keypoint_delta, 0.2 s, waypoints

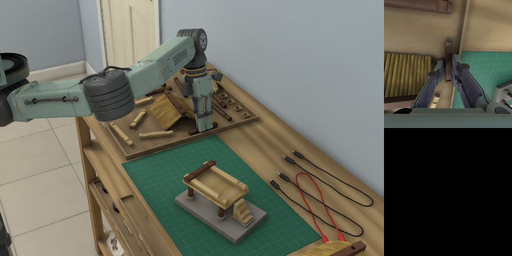R 39 752 1133, 14 97 -22, 53 -26 -81, 18. Base. Camera 779, 1 56 83, 100 -1 0

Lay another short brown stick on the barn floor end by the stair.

R499500500504498496498501505 B500500500
